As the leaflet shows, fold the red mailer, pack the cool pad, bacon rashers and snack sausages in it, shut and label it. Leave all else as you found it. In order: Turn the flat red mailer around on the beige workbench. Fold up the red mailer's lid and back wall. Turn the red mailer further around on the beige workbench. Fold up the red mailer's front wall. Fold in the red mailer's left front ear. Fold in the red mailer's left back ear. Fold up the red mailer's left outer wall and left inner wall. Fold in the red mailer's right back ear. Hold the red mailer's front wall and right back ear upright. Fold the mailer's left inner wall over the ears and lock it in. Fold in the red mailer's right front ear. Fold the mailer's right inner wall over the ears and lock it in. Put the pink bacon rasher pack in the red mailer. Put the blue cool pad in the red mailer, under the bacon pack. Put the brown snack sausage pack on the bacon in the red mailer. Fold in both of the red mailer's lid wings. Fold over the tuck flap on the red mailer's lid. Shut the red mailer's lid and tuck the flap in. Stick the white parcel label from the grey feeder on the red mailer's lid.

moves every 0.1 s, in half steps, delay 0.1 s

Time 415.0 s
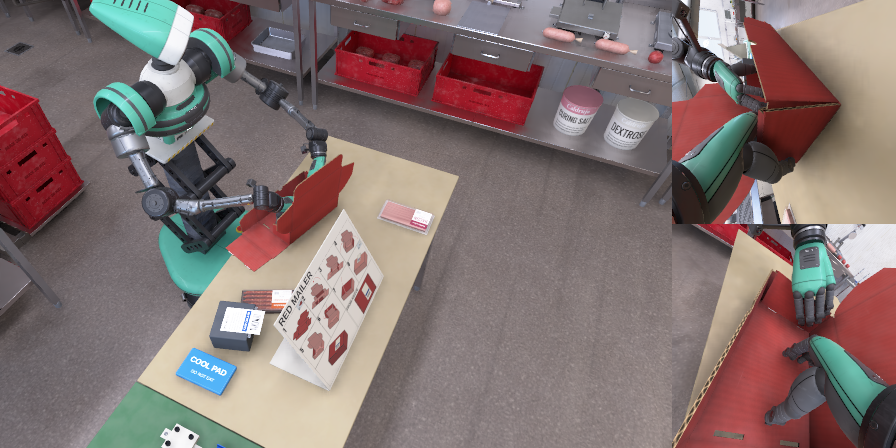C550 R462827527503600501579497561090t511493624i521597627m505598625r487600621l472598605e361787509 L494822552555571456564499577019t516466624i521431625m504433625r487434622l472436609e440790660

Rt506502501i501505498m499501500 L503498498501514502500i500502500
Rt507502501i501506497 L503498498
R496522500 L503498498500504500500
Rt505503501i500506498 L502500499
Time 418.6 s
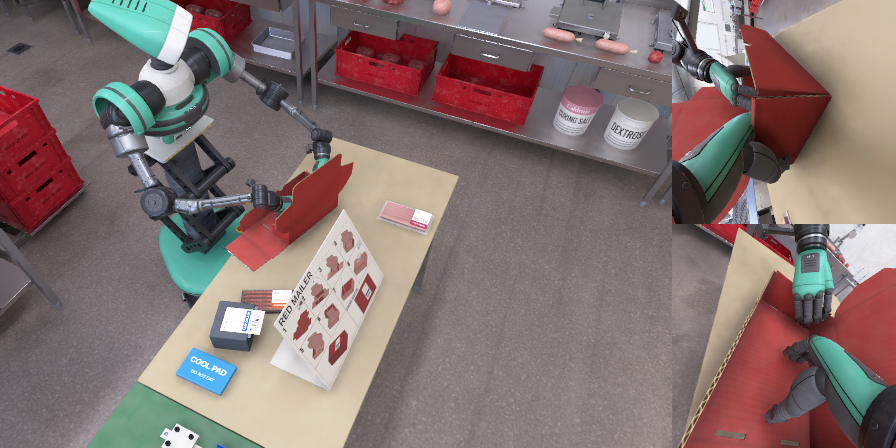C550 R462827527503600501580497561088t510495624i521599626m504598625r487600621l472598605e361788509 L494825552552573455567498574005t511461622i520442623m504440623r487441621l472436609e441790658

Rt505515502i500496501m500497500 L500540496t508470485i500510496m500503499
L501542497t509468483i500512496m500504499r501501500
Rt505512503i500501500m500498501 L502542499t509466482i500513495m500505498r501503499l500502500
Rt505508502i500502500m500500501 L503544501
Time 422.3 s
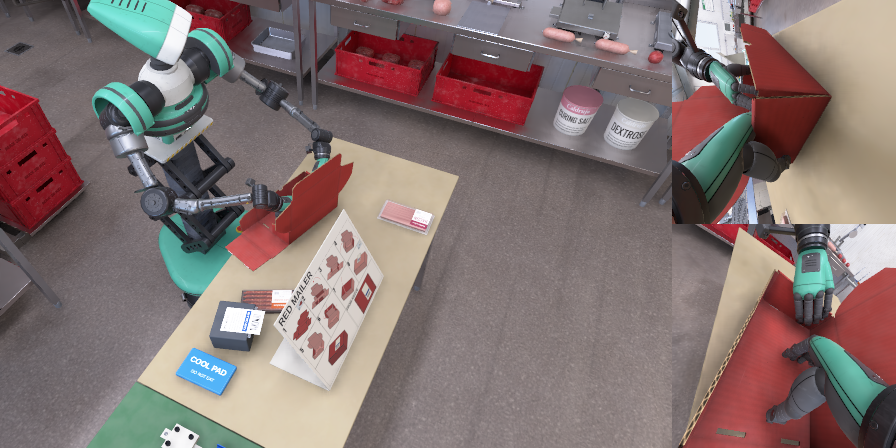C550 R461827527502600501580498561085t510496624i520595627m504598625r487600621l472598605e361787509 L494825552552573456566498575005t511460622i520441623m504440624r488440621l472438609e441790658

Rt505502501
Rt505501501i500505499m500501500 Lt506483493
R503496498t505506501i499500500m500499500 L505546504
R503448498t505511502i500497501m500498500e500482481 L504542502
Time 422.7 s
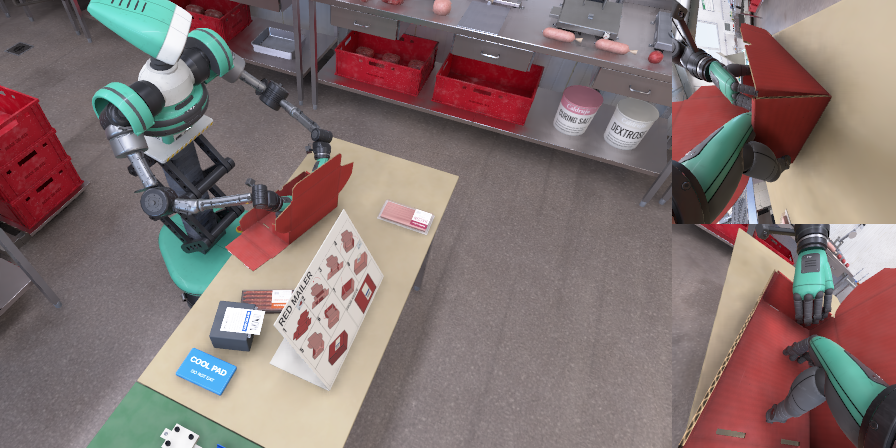C550 R461827527502600501580498561086t512497625i521600626m504598625r487600621l472598605e361787509 L495825552552573456566498575005t511460622i520441623m504440624r488440621l472438609e441790658

R498398497t504511502i500496501 L503538501i500505499
R481378493t501493499i500501499m500502500 L499534498
R458396489500502504500 L499532498
R465442489499504506500m500503500
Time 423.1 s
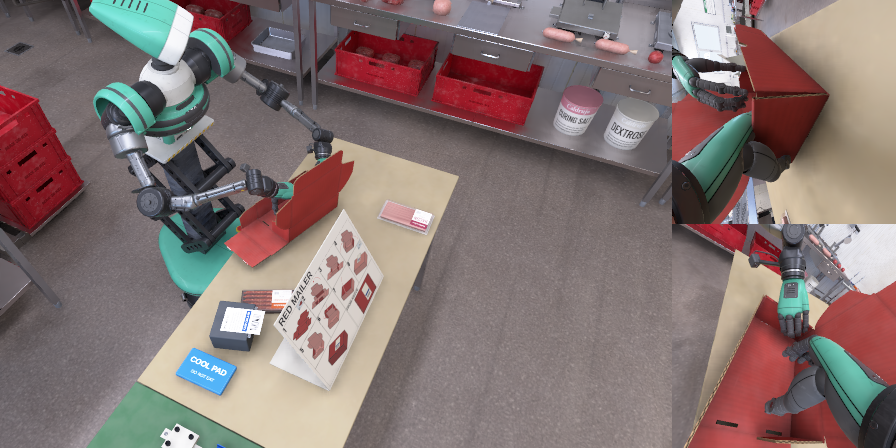C550 R457805527502600501580498560085t515498625i521598626m504598625r487600621l472598605e359782503 L495825553551573455568499574005t511460622i521440624m504440624r488440621l472438609e441790658

R484484493 L499532498
R501504497
hold
L503504498500500500500
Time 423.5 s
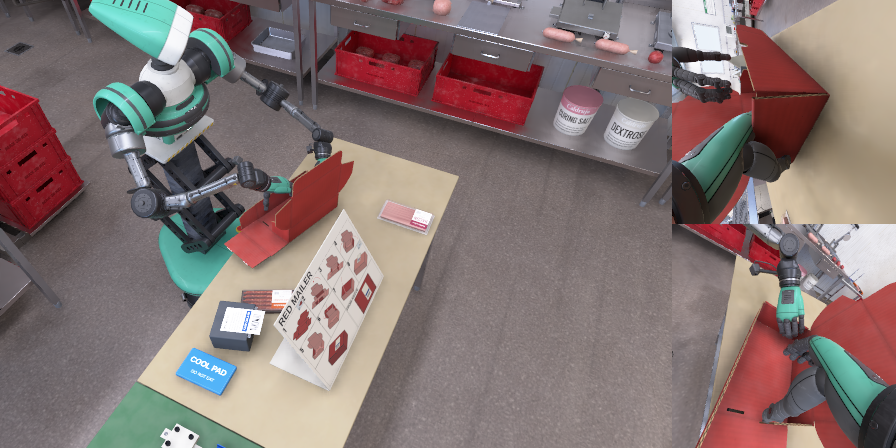C550 R454802526501600500581499559090t515494625i521600625m504599625r487600621l472598605e357781502 L495825553551573454568499574005t511460622i521441624m504440624r488440621l472438609e441790658

R503502498500500500500
Lt506482494i500507498m500503499l500501500
Lr500503499
hold
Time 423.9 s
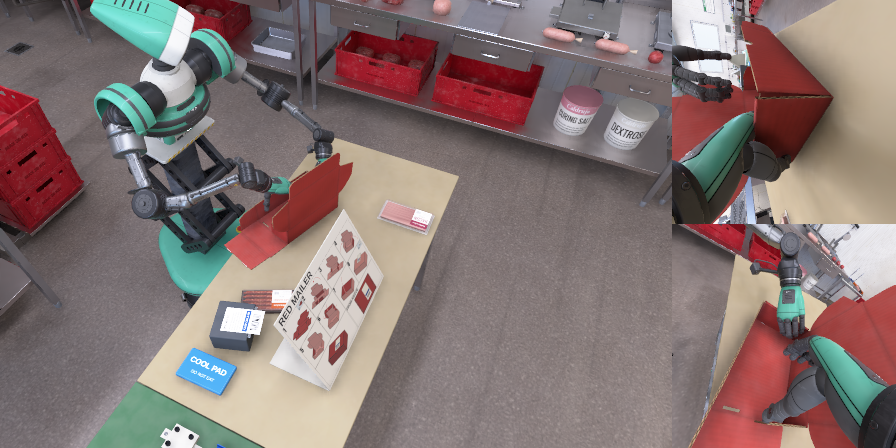C550 R454802526501600500581499559090t515494625i521600625m504599625r487600621l472598605e357781501 L495825552551574455567498574005t512459623i521440624m504439624r488439622l472438609e441790658

R498502501
R445488487494510513500 L497508499495502496500t505483493
R372468469487526532500 L496512498491504494500
R341462461484532538500 L494512499491504494500
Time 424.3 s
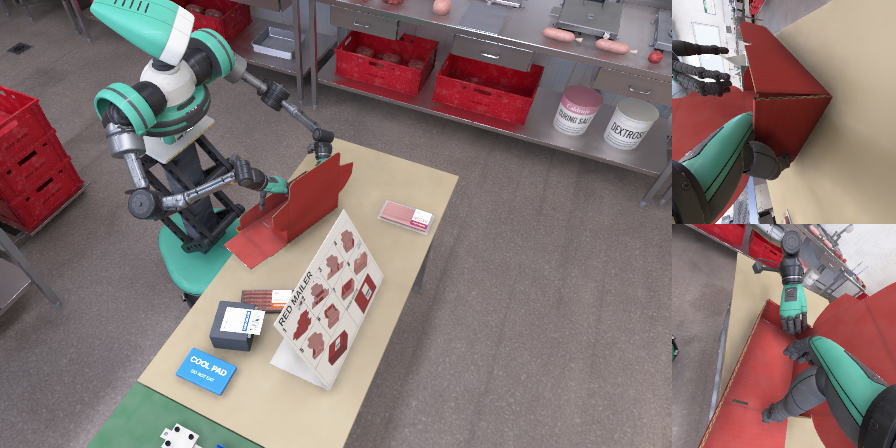C550 R442799523491600496585509552090t515494625i521600625m504599625r487600621l472598605e350779497 L495824552551572453568499573005t512459623i521440624m504439624r488439622l472439609e441790658

R355474464486530535500 L494514499
R374484468489526531500
R381486468489524528500 Ll500502500
R387506470489522528500
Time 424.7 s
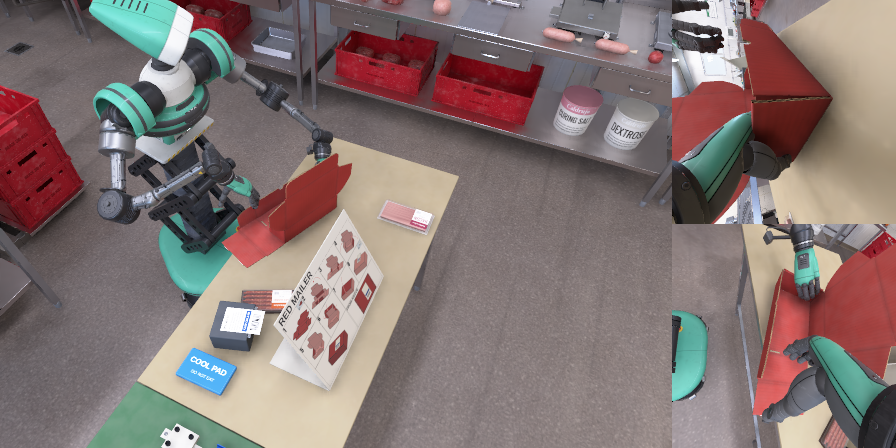C550 R413795516470595491589531533090t515494625i521600625m504599625r487600621l472598605e332773491 L495824552551571452569499573005t512459623i521440624m504439624r488439622l472439609e440791658

R393538473490522525500
R402568476492520521500 L500514500495500496500l501501500
R413586479493516519500 Lt503483492
R443568484497510514500
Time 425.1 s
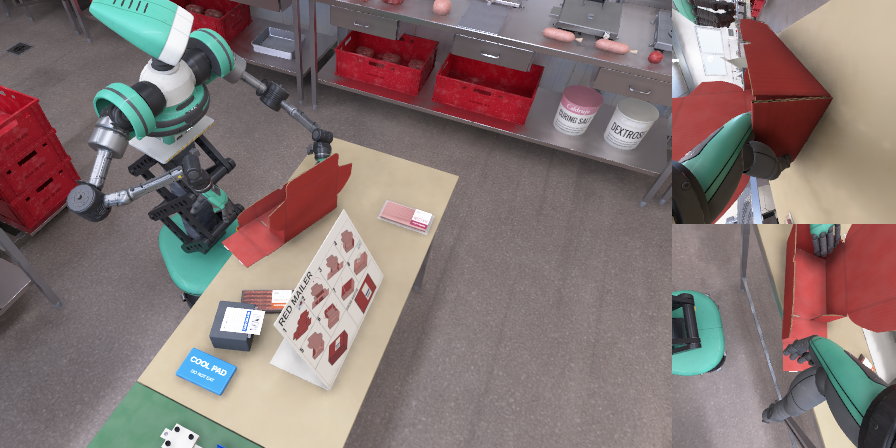C550 R392806510455589491587546518090t515494625i521600625m504599625r487600621l472598605e313765490 L495824552551571452568500573005t512459623i521440624m504439624r488439622l473439610e440791658

R476532492
Lt503483493
hold
hold
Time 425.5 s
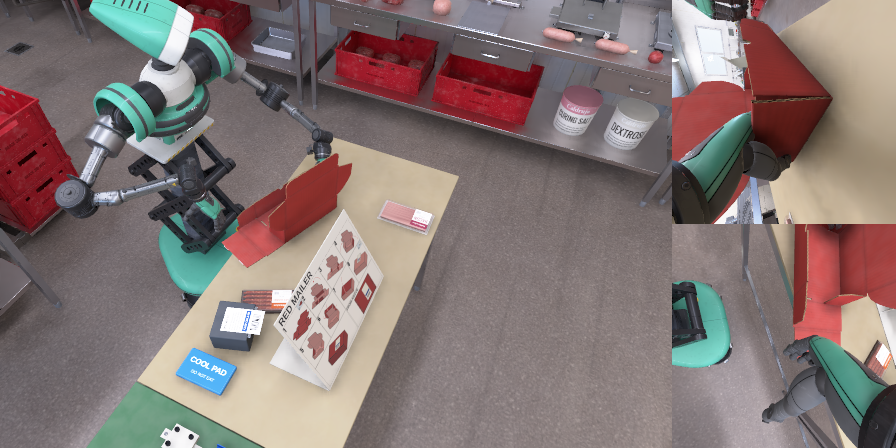C550 R389810509453588491586548517090t515494625i521600625m504599625r487600621l472598605e310764490 L495824551551571452568500573005t512460623i521440624m504439624r488439622l473439610e440791658

hold
hold
R503502501
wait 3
L501514502
B500502498
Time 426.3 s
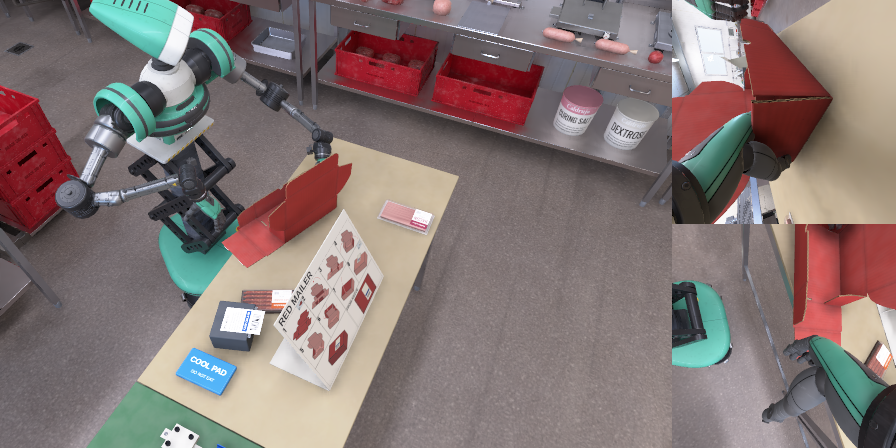C550 R389810509453588491586548517090t515494625i521600625m504599625r487600621l472598605e310764490 L494824551551571452568500573005t512460623i521440624m504439624r488439622l473439610e440791658

L500514504495498496500 B499505495
B499507492
R504500502498500501500 L501514506495496496500 B499509490
L500514507497496495500t503483493 B499510488
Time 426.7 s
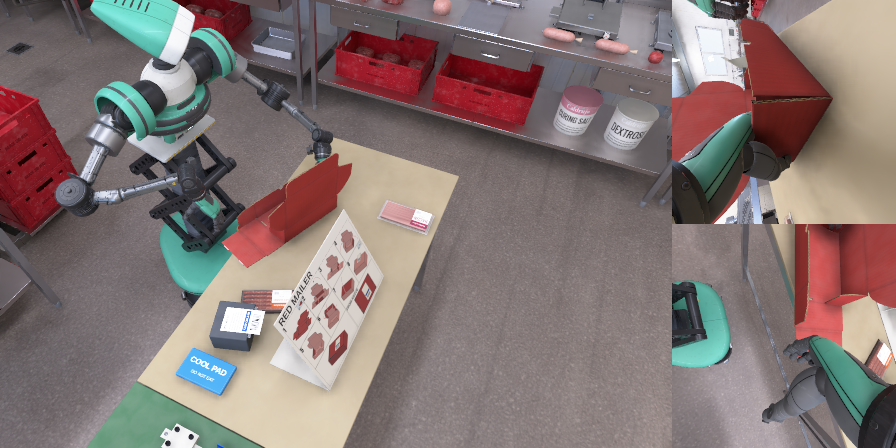C550 R388810511452587492586548515090t515494625i521600625m504599625r487600621l472598605e309764493 L494824551551571452568500573005t512460623i521441624m504439624r488439622l473439610e442791659

L501514509497494495500 B499512486
R502500499 L501514509495494496500 B499513484
L501514509495494496500 B499515483
L501514509495494496500 B499516482
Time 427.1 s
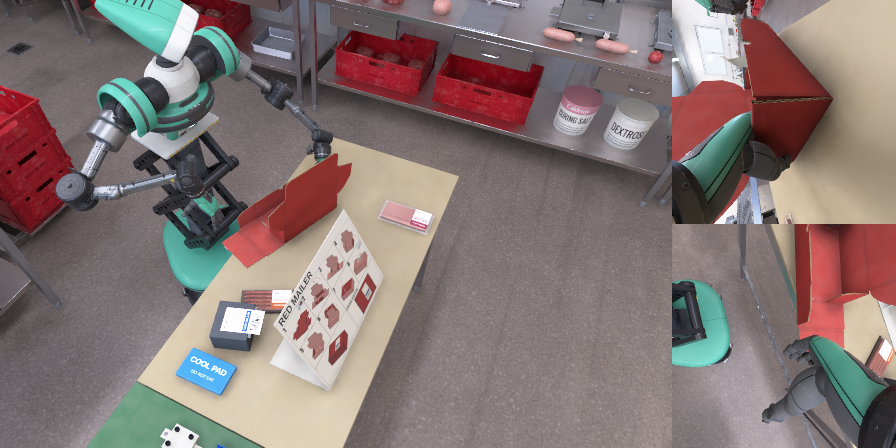C550 R386810514452587494587549511090t515494625i521600625m504599625r487600621l472598605e307764500 L494824551551571452568500573005t512460623i521441624m504439624r488439622l473439610e446791662

L500514507497494495500t502483493 B499517481
L501514509497492495500 B498517480
L501514509495492496500 B498517480
L501514509495494496500 B499516481
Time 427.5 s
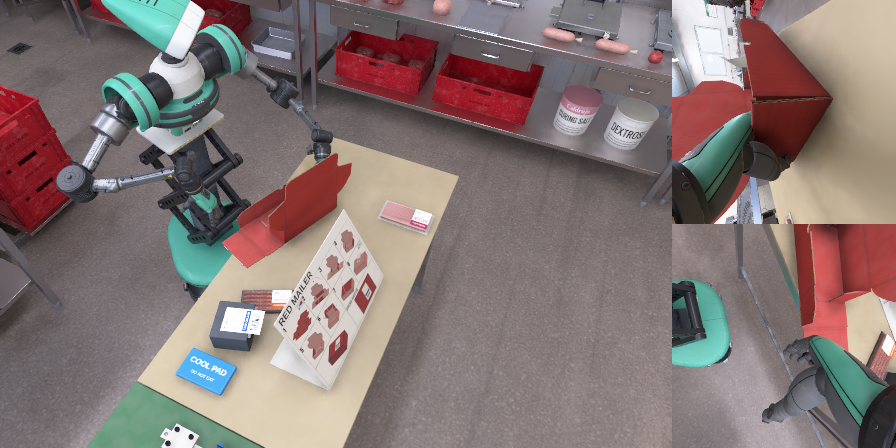C550 R384810519452587497587549506090t515494625i521600625m504599625r487600621l472598605e304764509 L494824551551571452568500573005t512460623i521441624m504439624r488439622l473439610e451792665

L500514507495494496500 B499516482
L501514506497494495500 B499515482
L501514506497494495500r500504499 B498514483
L500514504497494495500 B499513485
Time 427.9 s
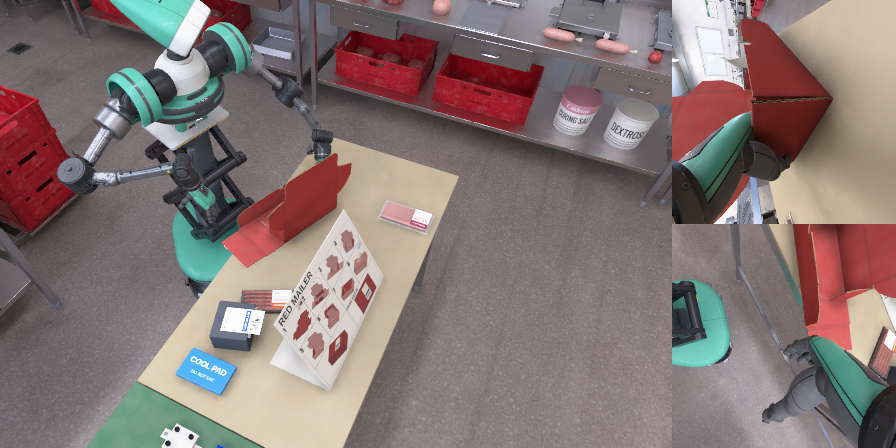C550 R382810523451587499587549501090t515494625i521600625m504599625r487600621l472598605e301764517 L494824551551571452568499573005t512460623i521441624m504439624r488439622l473439610e456792667

L499514503495496496500 B499512487
L499514503495496496500 B499510489
L501514502l500500499 B499507491
L501514502497498495500 B500505493
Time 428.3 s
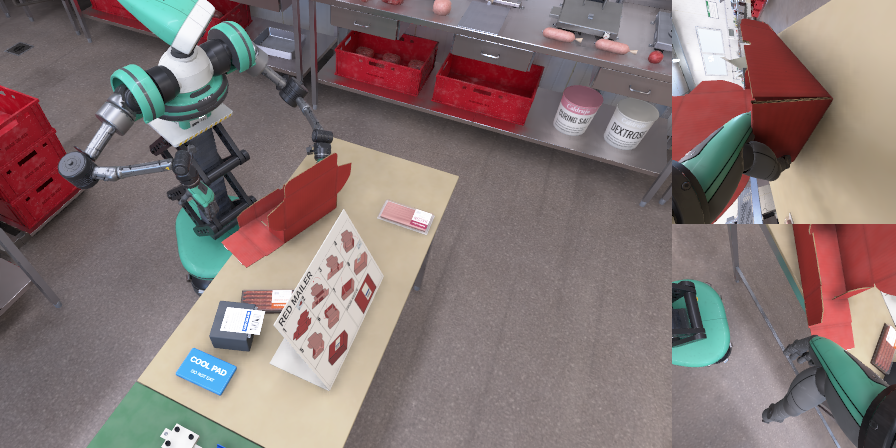C550 R381810525451587501587549499090t515494625i521600625m504599625r487600621l472598605e300764522 L494824551551571452568500573005t512460623i521441624m504439624r488439622l473439610e459793668

Lr501504498 B500504496
hold
hold
Lr500503499
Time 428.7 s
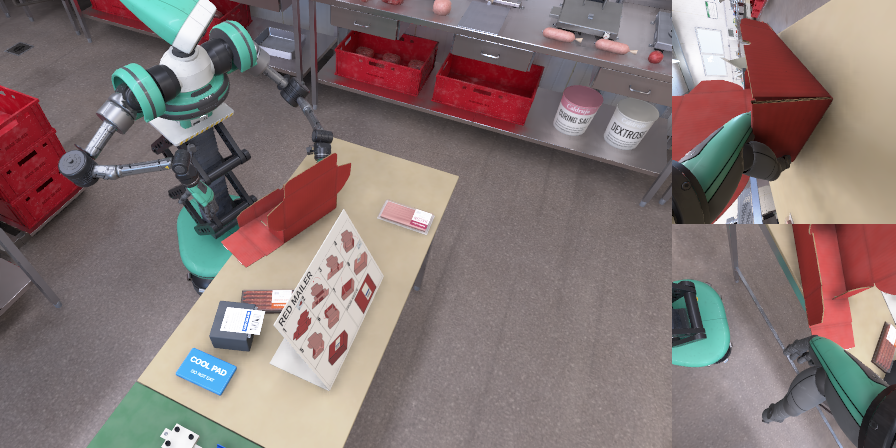C550 R381810526451587501587549498090t515494625i521600625m504599625r487600621l472598605e300764523 L494824551551571452569500573005t512460623i521441624m504439624r488439621l473439609e460793669

hold
hold
Rt502498500m500502500r500502500 L502502499500500500500
Rt505486496i502517494m500515498r499513497l498508496
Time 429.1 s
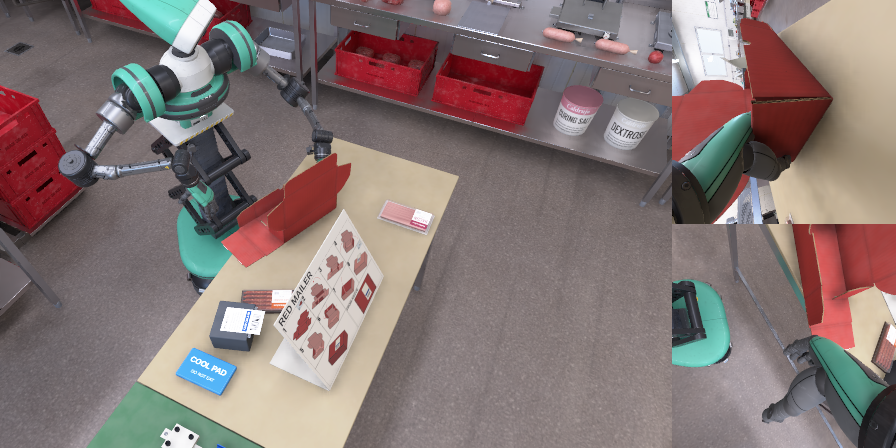C550 R381810526451587501587549498091t515494625i521600625m504600625r487600621l472598605e300764523 L494824551551572453569499573005t511460623i521441624m504439624r488439621l473439609e460792668

Rt506477491i503517494m500518496r498518495l497505497 Lt502482493i499507498m500505499r500504499
Rt505478490i503512495m500518495r497517494l496505497
Ri502507496m500518493r497517492l496505497
Ri501507496m500517492r498516490l497505497
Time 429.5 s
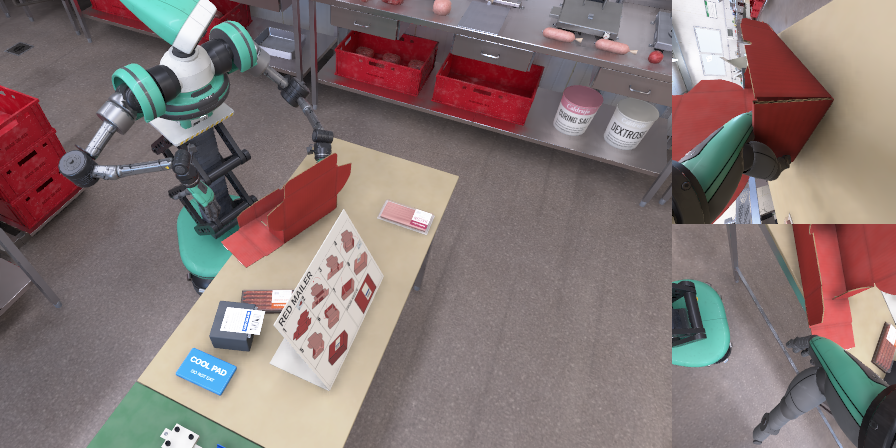C550 R381810526451587501587549498096t522470615i524616619m504622620r485621615l469602604e300764523 L494824551551572453569499573005t511460623i520441624m504440625r488439622l473439609e460793668

Ri501510494m500516492r499516489l498505497
Ri501510493m500512493r499513490l498505496
Ri501508494m500508496r499509493
Ri501509493m501506497r499506495l499505496
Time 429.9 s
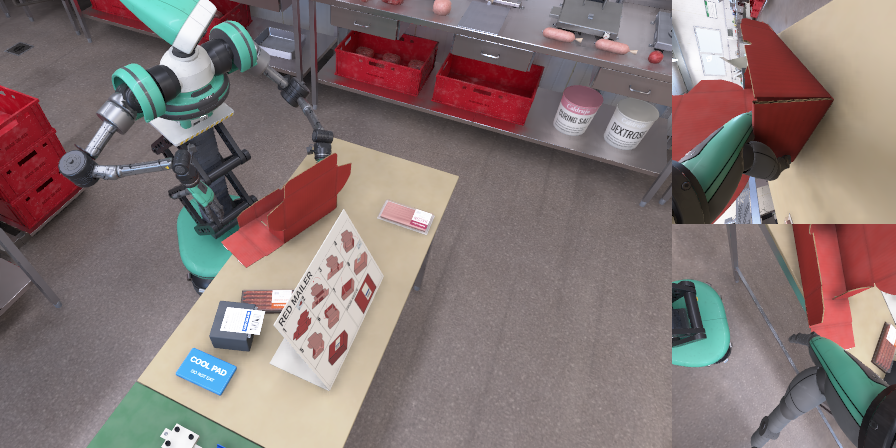C550 R381810526451587501587549498096t522469614i525628612m504640611r483640602l467607601e300764523 L494824551551572453569499573005t511460623i520441624m504440625r488439622l473439609e460793668

Ri501510491m501505497r499505495l499505496
Ri501509492m500505497
Ri501508492m500505497l498505496
Ri501506493m500504498l498505496
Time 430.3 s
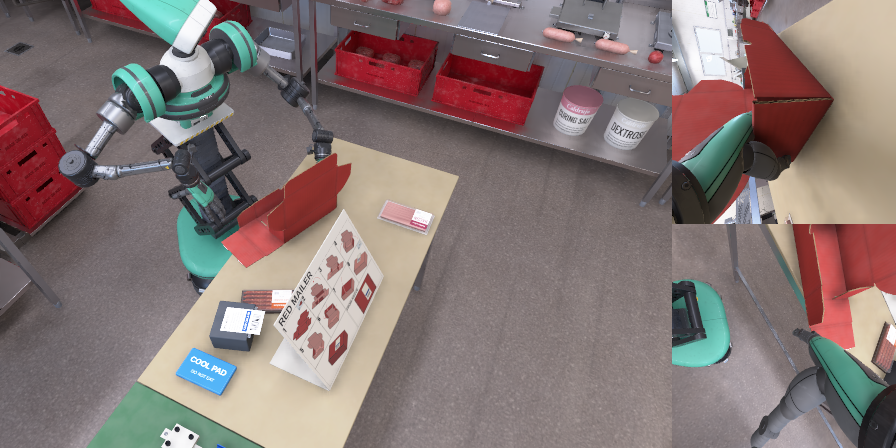C550 R381810526451587501587549498096t522469614i526640601m504646607r482644598l467609599e300764523 L494824551551572453569499573005t511460623i520441624m504440625r488439622l473439609e460793668

Ri501504495m500504497l498505496 Lm500505497r501505498l499500500
Ri501505494m500505496l499505496
R498500501m500505496l499505496
Rl499505496 Li500507497r500504499l501501500
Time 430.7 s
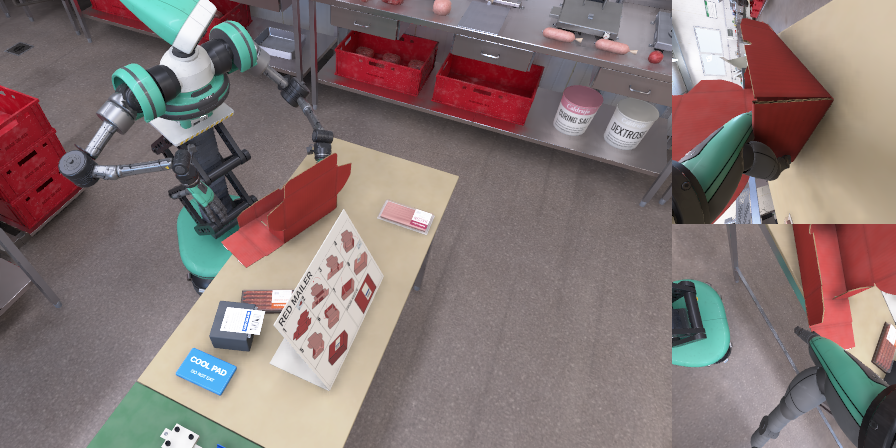C550 R381810526451587501587549498096t522469614i527645596m504653603r482644597l465614595e300764523 L494824551551572453569499573005t511460623i520441624m504440624r488439621l472438609e460793668

Ri500500499l498504495
Rl498504495
Ri500498502m500500499l498504495
L500500500t501490497i500504499m500502499r500502499
